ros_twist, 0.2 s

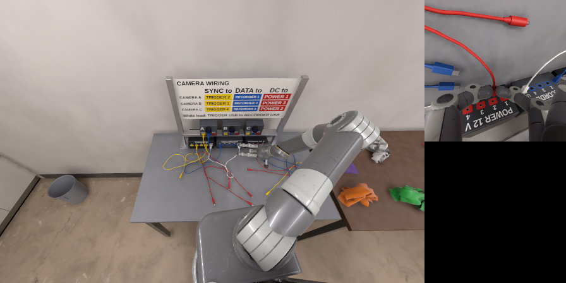R 597 -240 51, 51 24 -83, 13 93 35, 4, tips 0 -17 158, 30 126 155, 0 11 160, -30 126 156. Base. Camera 16 145 988, 61 -9 -79, -14 -99 0

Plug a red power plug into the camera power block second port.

twist: {linear: {x: 0.035, y: -0.004, z: -0.016}, angular: {x: 0.01, y: -0.01, z: -0.03}}
gripper: {position: 0.000}
thumb: {thumb_x: 0.000, thumb_y: 0.000, thumb_z: 0.000}
index: {index_x: 0.000, index_y: 0.000, index_z: 0.000}
middle: {middle_x: 0.000, middle_y: 0.000, middle_z: 0.000}
ring: {ring_x: 0.000, ring_y: 0.000, ring_z: 0.000}
cmd_vel: {linear: {x: 0.000, y: 0.000}, angular: {z: 0.00}}
